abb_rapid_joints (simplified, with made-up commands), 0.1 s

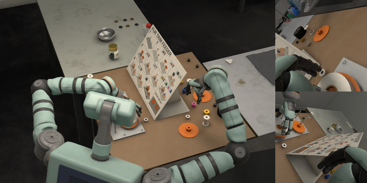R joints 110 77 -38 92 144 -110 28, 586 -217 236, 0 0 -100, 55 83 0, 54, tips 12 6 104, 18 72 106, 4 73 105. L joints 106 67 -60 120 108 -74 43, 533 56 64, 0 0 -100, -52 86 0, 81, tips 13 10 103, 18 -88 104, 3 -89 106. Torso joints 42. Base. Camera -651 -495 1428, 67 29 -68, 39 -92 0
T_ROB_R: MoveAbsJ [109.5,77.4,-37.6,91.8,144.3,-109.7,28.2], v10, fine, tool0;
T_ROB_R: g_MoveTo 54.1;
T_ROB_R: Set_thumb [12.4,5.9,104.5];
T_ROB_R: Set_index [17.7,72.4,105.6];
T_ROB_R: Set_middle [3.7,72.8,105.2];
T_ROB_L: MoveAbsJ [106.2,67.2,-60.0,120.3,107.8,-74.3,42.6], v10, fine, tool0;
T_ROB_L: g_MoveTo 80.6;
T_ROB_L: Set_thumb [12.5,10.4,103.2];
T_ROB_L: Set_index [18.2,-88.2,104.3];
T_ROB_L: Set_middle [2.9,-89.2,105.5];
Set_torso [42.1];
Set_base [0.0,0.0,0.0];

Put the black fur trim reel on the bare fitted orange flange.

T_ROB_R: Set_thumb [12.5,5.6,104.5];
T_ROB_R: Set_index [17.7,72.4,105.5];
T_ROB_R: Set_middle [3.8,73.0,105.2];
T_ROB_L: MoveAbsJ [106.6,67.4,-59.8,120.2,108.4,-74.6,42.5], v40, fine, tool0;
T_ROB_L: Set_thumb [12.6,10.6,103.2];
T_ROB_L: Set_index [18.1,-88.6,104.2];
T_ROB_L: Set_middle [3.7,-89.6,105.5];
